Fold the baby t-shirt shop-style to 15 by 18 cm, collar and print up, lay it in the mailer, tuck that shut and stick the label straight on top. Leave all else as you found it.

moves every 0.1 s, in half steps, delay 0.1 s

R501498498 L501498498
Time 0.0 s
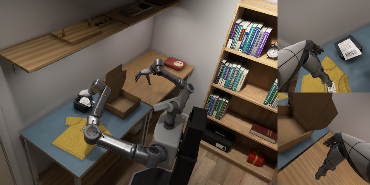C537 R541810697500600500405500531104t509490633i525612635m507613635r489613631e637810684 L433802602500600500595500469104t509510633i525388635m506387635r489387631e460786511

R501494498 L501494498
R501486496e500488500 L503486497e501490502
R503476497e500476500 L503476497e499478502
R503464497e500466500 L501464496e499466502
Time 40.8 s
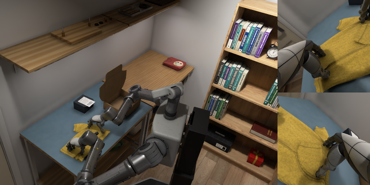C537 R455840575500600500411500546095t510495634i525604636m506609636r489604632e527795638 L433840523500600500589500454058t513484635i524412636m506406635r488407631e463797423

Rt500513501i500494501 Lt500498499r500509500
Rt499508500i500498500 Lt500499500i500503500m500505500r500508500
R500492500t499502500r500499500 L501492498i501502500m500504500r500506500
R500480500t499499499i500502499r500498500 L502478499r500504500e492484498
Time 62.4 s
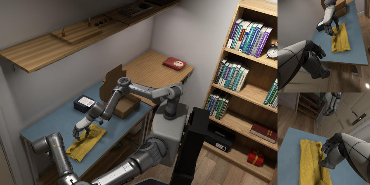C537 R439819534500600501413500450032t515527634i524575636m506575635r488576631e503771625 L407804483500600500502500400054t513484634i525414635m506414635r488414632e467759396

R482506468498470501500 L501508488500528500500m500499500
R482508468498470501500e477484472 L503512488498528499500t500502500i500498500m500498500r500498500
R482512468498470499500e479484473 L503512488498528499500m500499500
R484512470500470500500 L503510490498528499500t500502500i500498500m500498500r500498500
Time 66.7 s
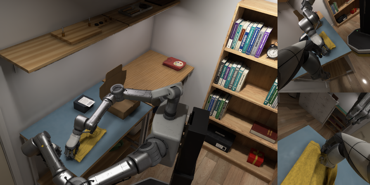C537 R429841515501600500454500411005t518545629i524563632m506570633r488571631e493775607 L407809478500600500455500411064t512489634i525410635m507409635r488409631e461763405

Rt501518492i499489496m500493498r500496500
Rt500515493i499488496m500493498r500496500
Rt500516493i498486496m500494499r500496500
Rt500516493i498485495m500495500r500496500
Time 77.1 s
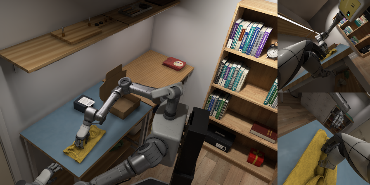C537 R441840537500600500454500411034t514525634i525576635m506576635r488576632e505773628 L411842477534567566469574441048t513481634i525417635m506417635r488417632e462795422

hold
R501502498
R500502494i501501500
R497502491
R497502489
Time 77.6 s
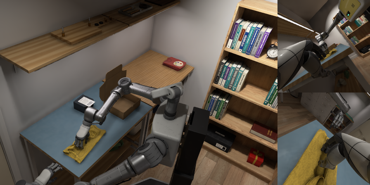C537 R440840536500600500454500411034t514525634i525575635m506576635r488576632e504773626 L411842477534567566469574440048t513481634i525417635m506417635r488417632e462795422

R496500486t500501499i500503500
R494500486
R493502481
R492500479t500501500i500502501
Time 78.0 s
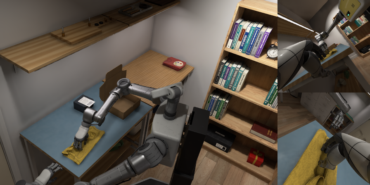C537 R439840534500600500454500411034t514525634i525576635m506576635r488576632e503773624 L411842477534567566469574441048t513481634i525417635m506417635r488417632e462795422

R490500476t500502500i500501501m500499500r500497500
R488500476t500506500i499498500m500498500r500495500
R487500473t501510498i499496499m500497499
R487500473t500507499r500496500
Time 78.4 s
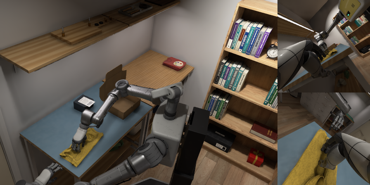C537 R436840529500600500454500411031t515527634i525574635m506575635r488574632e500774620 L411842477534567566469574440048t513481634i525417635m506417635r488417632e462795422

R488500471t500503500i500499500m500498500r500497500
R488500471t499498501i501501501
R489500474r500498500
R488500476r500498500
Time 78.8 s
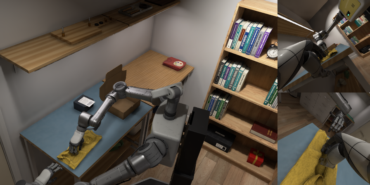C537 R433841522500600500454500411022t516532633i524570634m506571635r488569632e496775613 L411842477534567566469574440048t513481634i525417635m506417635r488417632e462795422

R488500476m500499501r500498500e485496473
R490500476
R493500481t500499500
R494500484r500499500
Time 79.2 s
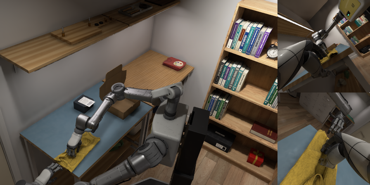C537 R430840517500600500454500411023t515531634i525570635m506570635r488567632e494774609 L411842477534567566469574440048t513481634i525417635m506417635r488417632e462795422

R496500486
R495500488
R497500491
R498500491
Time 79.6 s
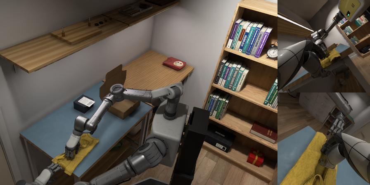C537 R429840514500600500454500411024t515530634i525570635m506570635r488566632e492774606 L411842477534567566469574441048t513481634i525417635m506417635r488417632e462795422

hold
hold
hold
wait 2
L507502511505500497500t500501500i500499500m500499500r500499500
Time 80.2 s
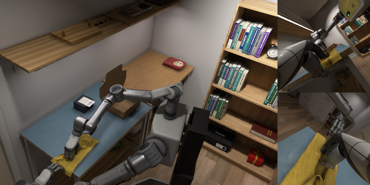C537 R428840513500600500454500411024t515530634i525570635m506570635r488566632e492775604 L411842477534567566469574441048t513481634i525417635m506417635r488417632e462795422

L511506518510500495500t500502500i500498500m500498500r500498500
L514508523512500493500
L514506523512500493500
L514504523512500493500t500502500i500499500m500499500r500499500
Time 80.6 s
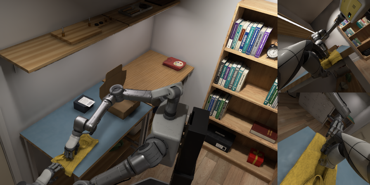C537 R428840513500600500454500411024t515530634i525570635m506570635r488566632e492775604 L413843481536561571473580446051t513483634i525415635m506415635r488415632e462798428

L514504523512500495500i500499500m500499500r500498500
L513504520512500495500t500502500i500498500m500498500
L515502521512500495500
L517500522
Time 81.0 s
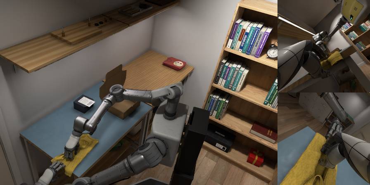C537 R428840513500600500454500411024t515530634i525570635m506570635r488566632e492775604 L414845485538553575476585453054t513484634i525414635m506414635r488413632e461799433

L519500520502500499500
L517496520
L515496521
L511498518
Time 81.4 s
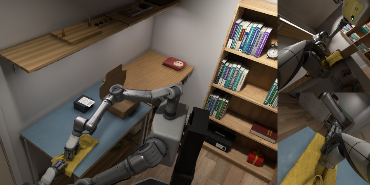C537 R428840513500600500454500411024t515530634i525570635m506570635r488566632e492775604 L417845489540550577477587456055t513485634i525413635m506413635r488413632e463803432

L511498512
L508498507
hold
hold
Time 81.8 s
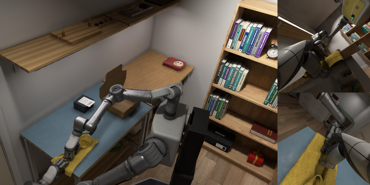C537 R428840513500600500454500411024t515530634i525571635m506570635r488566632e492775604 L418845492540550577477587456055t513485634i525413635m506413635r488413632e465805430

Lt500498500i500502500m500502500r500502500
Lt500496500m500501500
L504498501t501491499i500505499m500503499
Lt500499500i500501500m500501500r500501500
Lt500495500i500503500m500503500r500504500
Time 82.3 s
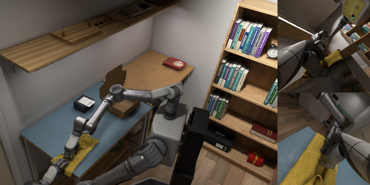C537 R428840513500600500454500411024t515530634i525571635m506570635r488566632e492775604 L418845492539550577477587456047t514479634i525417635m506415635r488415632e465805430

Lt500501501i500500501m500501501r500502500
L504498501t500498500i500504500m500504500r500504500
L504500501t500498500i500501500m500501500r500505500
L504500501t501489498i500506499m500503499r500506500
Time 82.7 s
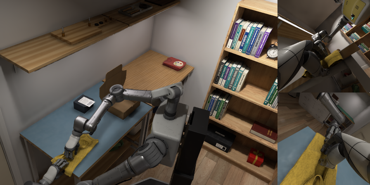C537 R428840513500600500454500411024t515530634i525571635m506570635r488566632e492775604 L418846492539550577477587456044t514479634i525419635m506418636r488418632e465805431

Lt500498500i500502500m500503500r500502500
L504498501i500501500m500501500r500502500
Lt500491498i500505499m500504499r500503500
L504498501t502480495i499511498m500506498
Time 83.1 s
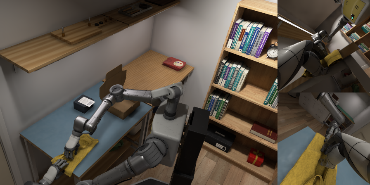C537 R428840513500600500454500411024t515530634i525571635m506570635r488566632e492775604 L418846492540550577477587456038t514475634i525422635m506421635r488423632e465805431

Lt502479495i499511498m500506499
Lt500487497m500504500r500503500
Lt499495500i500504500r500503500
Lt499501501i500502501m500500501r500504500
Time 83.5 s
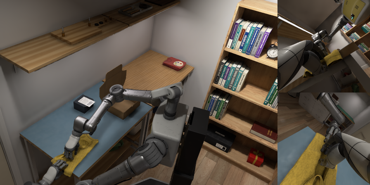C537 R428840513500600500454500411024t515530634i525571635m506570635r488566632e492775604 L418846491539550577477587456021t516464632i524427634m506427634r488427632e464804431

Lt499500500i500502500r500503500
Lt499500500m500501500r500503500
Lt499500500m500501500
Lt499501501i500501500
R501490502 Lt499502501
R501474502
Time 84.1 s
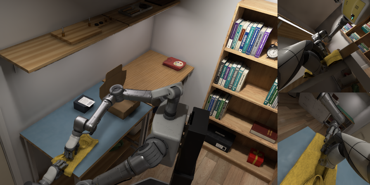C537 R428840513500600500454500411024t515530634i525571635m506570635r488566632e492775604 L418846492539550577477587456023t516466633i524428635m506427635r489431632e464804431

R501464502 Li500501500r500502500
R504462501t500498501i500502501m500504500r500508500 Lt500501500
R504466501t499496501i500504501m500506500r500510500 L506498502t500502500r500501500
R503472503 Lt500503500i500499500m500499500r500497499
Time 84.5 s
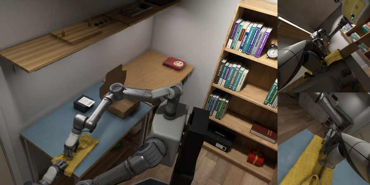C537 R428834513500600500454500411028t515529634i525573636m506572636r488570632e491770606 L418846492539550577477587456024t516468634i525428635m506427635r489431632e464804431

R504476507i500502500 L504498499t500501500i501500500r500498499
R505476510 L504496499t500495499i500503499m500501500r500501500
R507474511 L504492499t501486497i499508498m500504499
R509476513 L503490497498500499500t502476492i498514496m500507498
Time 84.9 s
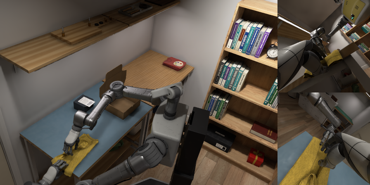C537 R428829514500600500454500411033t514526635i525576636m506576636r488576632e491767608 L418846491540550577477587456023t516467633i525428635m506427635r489430631e465805431

R512476516 L503490497t503472489i498516495m500508497
R513478519 L504492499t502477490i499514496m500507498r500502500
R513480520 L504494499t501483493i499513496m500505499
R513480525 L502492499t501484493i499514496m500506499r500503500
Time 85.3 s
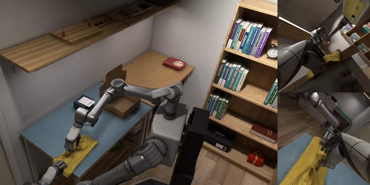C537 R430825517500600500454500411034t514526635i525576636m506576636r488576632e493765611 L418845490540550577477586455001t519451629i524434633m506433633r489432632e465804430

R515480525 L502492499t501483492i498516495m500507498r500503500
R515482527e510484522 L503492497t501481491i498518494m499508498r500503500
R517484528e510484522 L501492496t501479490i498518493m499509497r500503500
R520484531 L501492498t500486494i498515495m500507498r500503500
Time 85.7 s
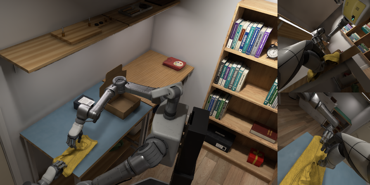C537 R433821522500600500454500411034t514526635i525576636m506576636r488576632e495763616 L417844490540550577477586455000t519450629i525435635m507435634r489435632e464804429

R521486533 L502492499t500493498i498511497m500505499r500503500
R520488537 L504492499t499496499i498509497m500504499
R522490538 L504494499t499495499i499509497
R522490538 Lt499494498i499510497m500504498r500501499
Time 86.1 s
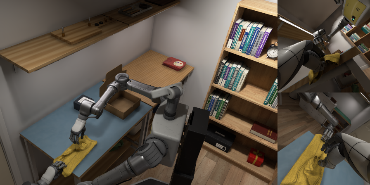C537 R437818530500600500454500411034t514526635i525576636m506576636r488576632e500760625 L417843489540550577477586455000t519451631i525435635m506435635r489439632e465804428

R524492540 Lt500494498
R525496543 Lt500494498r500501500
R519498533 Lt500494498m500504499
R512498516 Lt500493498
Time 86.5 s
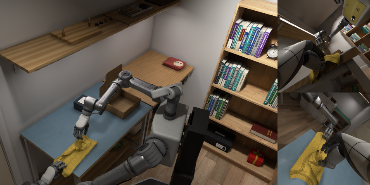C537 R441817539500600500454500411034t514526635i525576636m506576636r488576632e506759631 L417843489540550577477586455000t519451631i525436635m506436635r489440631e465804428

Lt500493497m500505498r500501500
Lt500493497m500505498
Lt500493497i498510497
R502498501 Lt500492497
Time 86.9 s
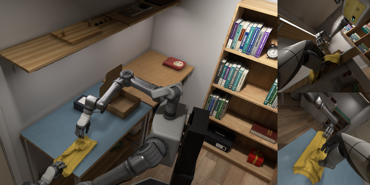C537 R442817540500600500454500411034t514526635i525576636m506576636r488576632e506759632 L417843489540550577477586455000t519451631i525436635m506436635r489441632e465804428

Lt500492497
Lt500492497
Lt500492497i499510496r500501500
R507498511 L504494501t500492497
R522496538 L504488501499500502500t500492497
R534494560 L503480503497500503500t500492497
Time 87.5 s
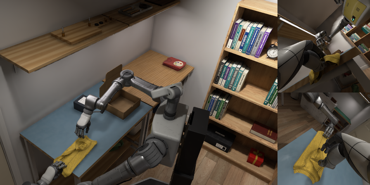C537 R442817541500600500454500411034t514526635i525576636m506576636r488576632e507759632 L417842489540550577477586455000t518451631i525436635m506437635r489441632e465804428

R538494570e550484548 L505476504495500503500t500492497
R536496567 L506476502495500503500t500492497
R536496563 L502476499t500492497
R533494558 L503474503495500503500t500492497
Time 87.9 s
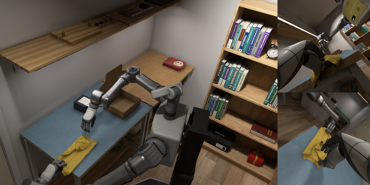C537 R451816557499600500454500411034t514526635i525576636m506576636r488576632e520756645 L417838489539554575475584452000t518451631i525436635m506437635r489442632e466803423

R531496557501502498500 L505470506490500505500t500492497
R530496553 L507464511487500509500t500492497
R529496550 L511462514485500508500t500492497
R528494548500500500500 L511462518485500508500t500492497
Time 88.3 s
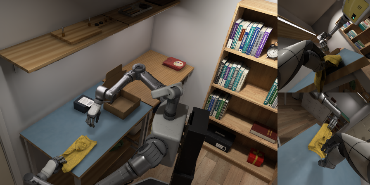C537 R456815568500600500453500412034t514526635i525576636m506576636r488576632e530753651 L418831491536562569471578445000t518451631i525436635m506437635r489442632e468800416

R526496545 L511462518485500508500t500491496m500505498
R524498540 L513462520485500508500t500492497
R521496535 L513464520483500509500t500492497
R518496532500502500500e524486511 L512466522482500511500t500492497e495484494
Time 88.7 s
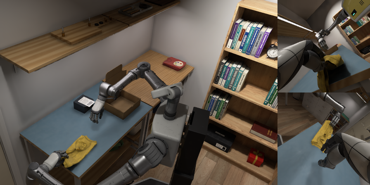C537 R461814577500600500453500412034t514526635i525576636m506576636r488576632e538752656 L420824495532572561467569436000t518452631i525436635m507437635r489442632e468795410

R517496528 L514466523480500511500t500492497e491462487
R514498523 L515466525480498511500t500492497
R513498519 L515468525480498511500t500488495i498511496
R509498513 L517472528480500511500t501488495i498512496m500505498
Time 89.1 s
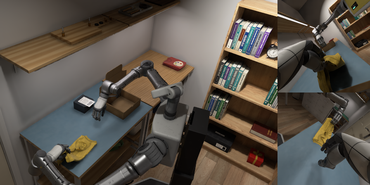C537 R463814582500600500452500412034t514526635i525576636m506576636r488576632e543749657 L422819499527582551463557427000t518452631i525436635m507437635r489442632e467789408

R505498510 L515474527480500513500t500492497i499509497m500504498
R505498506501502498500 L516478530480500513500t500492497
L518480530478500512500t500491497
L519482533478500512500t500491497
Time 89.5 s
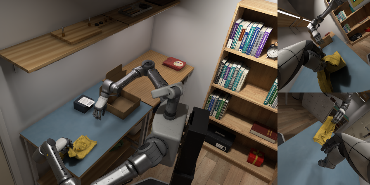C537 R464814584501600500452500413034t514526635i525576636m506576636r488576632e544749658 L425814506518592535458539418000t518452632i525437635m507437635r489442632e463780408

L519484535477500514500t500491497i498509497
L520486537475500513500t500491496e476462526
R502498501 L522488538475500513500t501487495i498512496m499505498
L522488538475500513500t501483493i498514495m499507498
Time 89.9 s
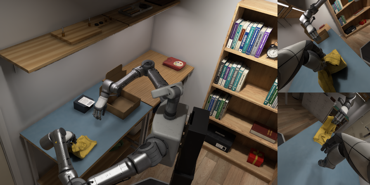C537 R464814584501600500452500413034t514526635i525576636m506576636r488576632e544749658 L428812512511598519455522413000t518452632i525437635m507437635r489442632e460775411

L524490540475500513500t501483492m500507497
L519494533480500513500t501486494i498512495m500506497r500501500
L511496518t501489496i498511496m500505498
Lt500490496
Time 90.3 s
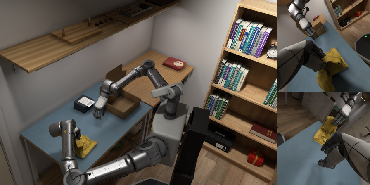C537 R464814584501600500452500413034t514526635i525576636m506576636r488576632e544749658 L431811519502600503454504411000t518452632i525437635m506438635r489442632e455769418

Lt500490496
Lt500490496
Lt500489496
Lt500489496
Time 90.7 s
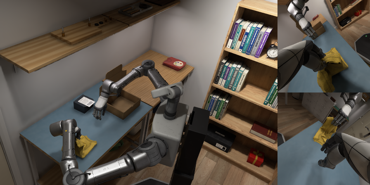C537 R464814584501600500452500413034t514526635i525576636m506576636r488576632e544749658 L431811519502600503454504411000t518452632i524437635m506438635r489443632e455769419

R502500499 L501500498t500489496
Lt500489496
L501500498t500489496
Lt500489496
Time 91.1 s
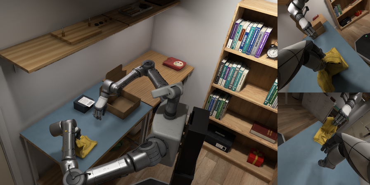C537 R465814584501600500452500413034t514526635i525576636m506576636r488576632e545749658 L431811519502600504454504411000t518452632i524437635m506438635r489443632e455769418

Lt500489496r500501500
Lt501489496
Lt501489496
R504496501 L508500509495500503500t501489495i499511496
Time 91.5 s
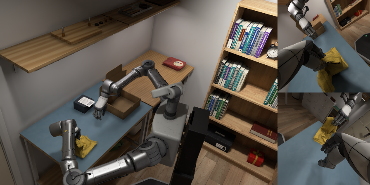C537 R465814584501600500452500413034t514526635i525576636m506576636r488576632e544749658 L431812519502600504454504411000t518452633i524437636m506438635r489443632e455769419

R508494509 L517504522488500507500t501489495
R510494515499502502500 L520506531483500509500t501489495
R511494518 L521506535483500509500t501489496
R510494515500502500500 L521510533483500509500t501489496
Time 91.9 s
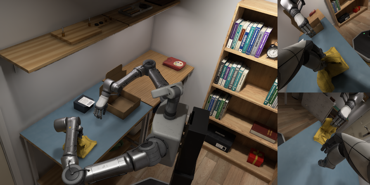C537 R466813586500600500451500413034t514526635i525576636m506576636r488576632e547748659 L434813523497600494454494411000t518452632i525437635m506438635r489443632e453767423

R509494513 L520512531482500511500t501489496
R509494511500502500500 L517512528482500511500t501489496
R509494511 L517512528483500509500t501489496
R509496511500502500500 L517512526485500508500t501489496
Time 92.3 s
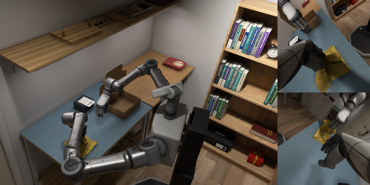C537 R467812589500600500450500414034t514526635i525576636m506576636r488576632e550747660 L437816530490598481455479413000t518452633i525437635m506438635r489443632e449766433

R508496509500502500500 L516514524485500508500t501489496
R507496506 L513516520487500509500t501489496
R505494506502502501500 L513518520489500507500t501489495
R505496506 L513520519489500507500t501489495
